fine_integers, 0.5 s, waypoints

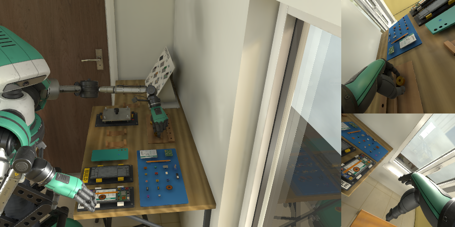R 322 -435 1029, 0 0 -100, 100 0 0, 96, tips 15 -12 123, 21 106 124, 4 106 125, -13 107 122, -28 104 102. L 643 197 873, 1 -1 -100, -27 96 -1, 20, tips 15 -22 125, 15 -71 126, 7 -44 74, -10 -40 66, -21 -39 60. Base. Camera 507 -1190 1761, 13 87 -48, 99 -13 3
32217,-43482,102853,22194,22204,24,9600,1495,-1203,12307,2112,10564,12424,395,10632,12533,-1254,10667,12163,-2814,10435,10223,64320,19741,87311,-4290,31013,-185,1973,1497,-2247,12468,1496,-7083,12592,669,-4357,7365,-959,-4005,6603,-2122,-3917,5958,0,0,0

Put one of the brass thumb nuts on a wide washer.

32208,-43487,102856,22194,22204,26,9600,1492,-1200,12307,2113,10562,12425,393,10631,12533,-1256,10666,12164,-2815,10434,10224,64329,19757,89151,-4293,31013,-185,1886,1487,-2267,12466,1482,-7061,12590,665,-4368,7388,-964,-4011,6552,-2104,-3919,5965,2,-3,-2
